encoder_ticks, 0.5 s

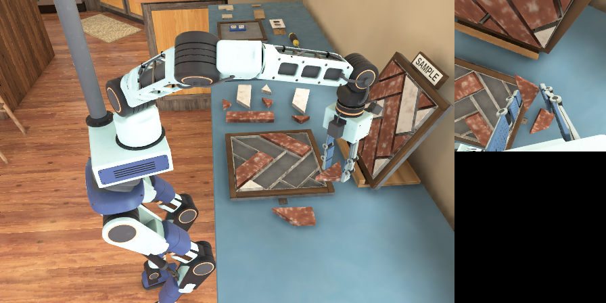R joints -110 -54 -118 77 -48 76 -26, 500 -341 949, 0 0 -100, 32 -95 0, 49. Torso joints 321. Base. Camera 2 -933 1609, 24 74 -63, 94 -33 -3
797,1428,709,2929,1501,2915,1754,49,321,0,0,2048

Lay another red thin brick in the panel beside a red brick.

787,1422,808,3041,1447,2920,1464,38,321,0,0,2048
